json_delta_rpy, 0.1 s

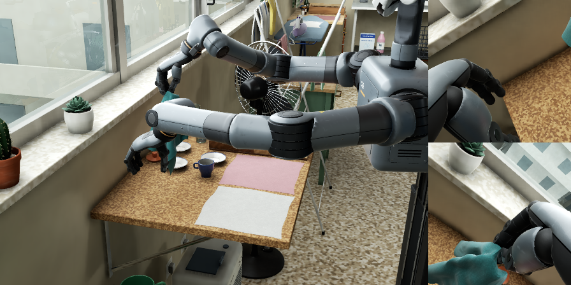R 682 -150 321, 0 1 -100, 98 -20 0, 0, tips 12 53 120, 24 58 125, 6 63 123, -13 56 121. L 715 45 168, -3 -18 -98, -98 20 -1, 57, tips 17 -10 124, 27 -84 125, 6 -84 125, -16 -84 121. Base. Camera 448 1346 794, 6 -92 -39, -100 -7 0

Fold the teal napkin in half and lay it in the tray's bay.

{}
